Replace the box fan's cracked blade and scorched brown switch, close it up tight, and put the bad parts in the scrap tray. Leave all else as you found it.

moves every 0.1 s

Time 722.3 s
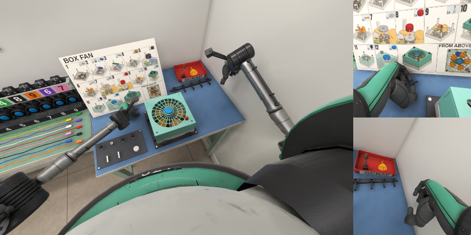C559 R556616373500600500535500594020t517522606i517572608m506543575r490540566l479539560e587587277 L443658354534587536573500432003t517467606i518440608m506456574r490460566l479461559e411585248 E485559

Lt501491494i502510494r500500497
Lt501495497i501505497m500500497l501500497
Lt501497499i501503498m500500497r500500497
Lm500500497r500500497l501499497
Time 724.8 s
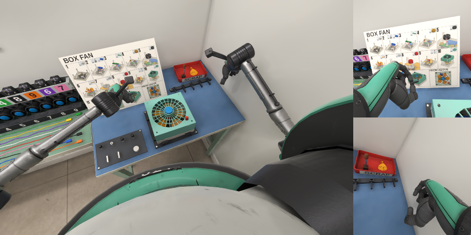C559 R556616373500600500535500594020t517522606i517572608m506543575r490540566l479539560e587587276 L446622351528589537563512423002t518466606i519442607m507455563r490457556l478458551e398576246 E485559

L512493487509518517500t501494497i501506497e491495492
L513496486509518517500t501496498i500504498e491496491
L513497486508518517500e492495491
L514497485508518517500e493495492
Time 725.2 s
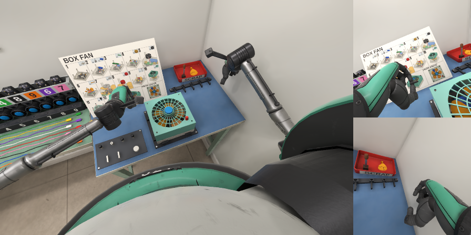C559 R556616373500600500535500594020t517522606i517572608m506543575r490540566l479539560e587587277 L451621345515590542534535413003t518466606i518441608m507455563r490457556l478458551e395574242 E485559

L514497485509518517500
L513498485508518517500
L513498485508518517500
L513497485508518516500
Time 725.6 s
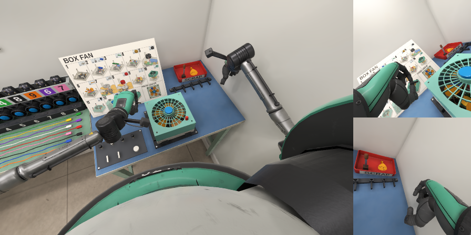C559 R556616373500600500535500594020t517522606i517572608m506543575r490540566l479539560e587587276 L456619339504587550499550413003t518466606i518441608m507455563r490457556l478458551e392572239 E485559

L513497485508518516500
L512497486509518517500
L513498485509519517500
L512498485508518517500
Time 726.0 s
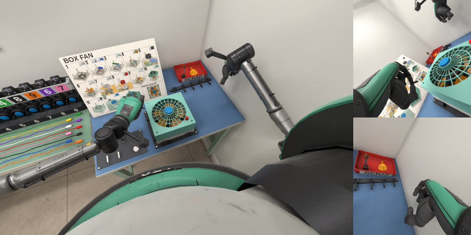C559 R556616373500600500535500594020t517522606i517572608m506543575r490540566l479539560e587587276 L461618333498580560463555425003t518466606i518441608m507455563r490457556l478458551e389570236 E485559

L512497485508518517500e493490499
L512498485508518516500e493489500
L512498486508518516500t500495498i501506497
L512498485508518517500i501505497
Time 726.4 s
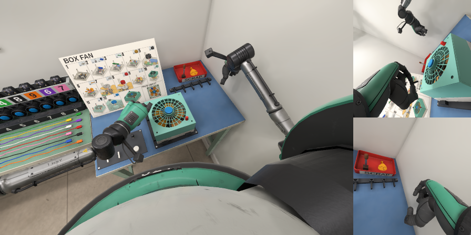C559 R556617373500600500535500594020t517522606i517572608m506543575r490540566l479539560e587587276 L467617327496572570432549445003t518466606i518441607m507455563r490457556l478458551e386566235 E485559

L512498485508518517500
L512498485508518517500i501505498
L512497485508519517500
L512497485508519517500
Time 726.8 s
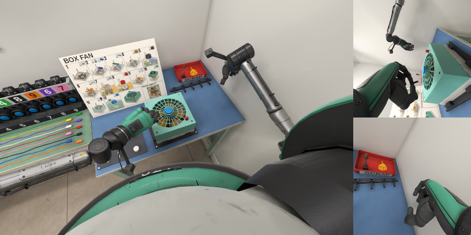C559 R556617373500600500535500594020t517522606i517572608m506543575r490540566l479539560e587587276 L472616321499562579410533473003t518466606i518441608m507455563r490457556l478458551e384562236 E485559

L511498486508518517500i501506497
L511498486508518517500i501505497
L510499486508518516500
L509501488507517515500
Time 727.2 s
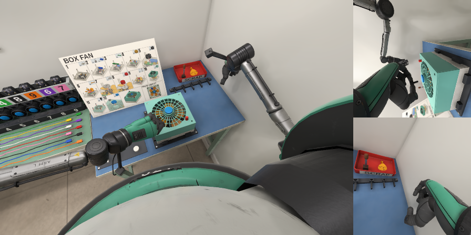C559 R556617373500600500535500594020t517522606i517572608m506543575r490540566l479539560e587587276 L477615315506553585401511501003t518466606i519441607m507455563r490457556l478458551e382556239 E485559

L506504491506514513500
L505510494503508508500
L504516495501504504500
L503519497
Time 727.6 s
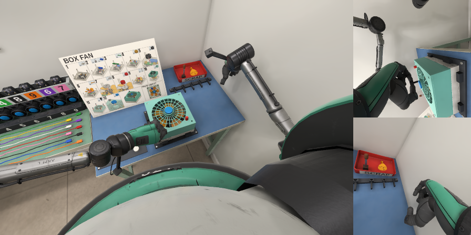C559 R556617373500600500535500594020t517522606i517572608m506543575r490540566l479539560e587587276 L479620313511550586401500513003t518466606i519441607m507455563r490457556l478458551e383555243 E485559

L501519499500500500500e505512499
L500512500
hold
L500500500
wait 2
L500501500
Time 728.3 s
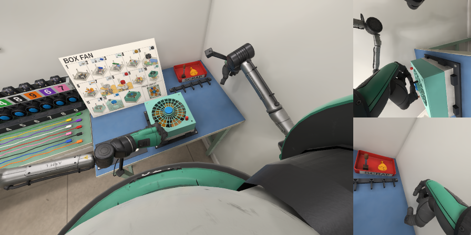C559 R556617373500600500535500594020t517522606i517572608m506543575r490540566l479539560e587587276 L479624313510550586401500512003t518466606i519441607m507455563r490457556l478458551e384558243 E485559

L499503500
L499505500
L499505500
L500504499
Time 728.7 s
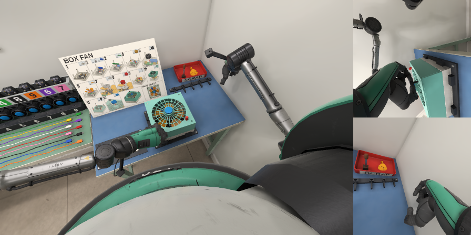C559 R556617373500600500535500594020t517522606i517572608m506543575r490540566l479539560e587587276 L479626313510550586401500512003t518466606i519441607m507455563r490457556l478458551e385560242 E485559

L501503500
L501502500
L500502500
L499502500
